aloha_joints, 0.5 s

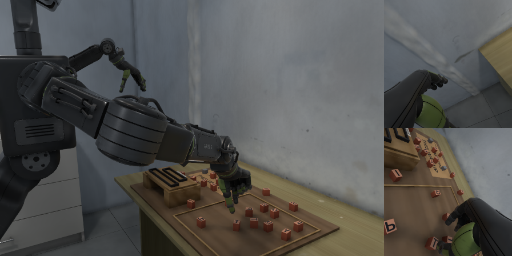R joints 53 77 -76 106 71 -30 -7, 466 -339 80, 15 -9 -98, 78 62 6, 20, tips 15 22 125, 15 71 126, 6 43 74, -10 40 66, -22 39 60. L joints 84 79 -56 106 77 -85 29, 462 418 355, -1 0 -100, -100 -9 1, 96, tips 15 12 123, 21 -106 124, 4 -106 125, -13 -107 122, -28 -104 102. Torso joints 407. Base. Camera -34 -952 462, 50 84 -20, 86 -52 -1
[1.460, 1.383, -0.985, 1.848, 1.352, -1.483, 0.513, 1.00, 0.015, 0.012, 0.123, 0.021, -0.106, 0.124, 0.004, -0.106, 0.125, -0.013, -0.107, 0.122, -0.028, -0.104, 0.102, 0.933, 1.342, -1.324, 1.859, 1.239, -0.530, -0.127, 0.21, 0.015, 0.022, 0.125, 0.015, 0.071, 0.126, 0.006, 0.043, 0.074, -0.010, 0.040, 0.066, -0.022, 0.039, 0.060, 0.407, 0.000, 0.000, 0.000]

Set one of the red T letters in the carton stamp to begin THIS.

[1.460, 1.383, -0.985, 1.848, 1.352, -1.484, 0.513, 1.00, 0.015, 0.012, 0.123, 0.021, -0.106, 0.124, 0.004, -0.106, 0.125, -0.013, -0.107, 0.122, -0.028, -0.104, 0.102, 0.952, 1.339, -1.405, 1.782, 1.296, -0.440, -0.225, 0.21, 0.015, 0.022, 0.125, 0.015, 0.071, 0.126, 0.006, 0.043, 0.074, -0.010, 0.040, 0.066, -0.021, 0.039, 0.059, 0.407, 0.000, 0.000, 0.000]
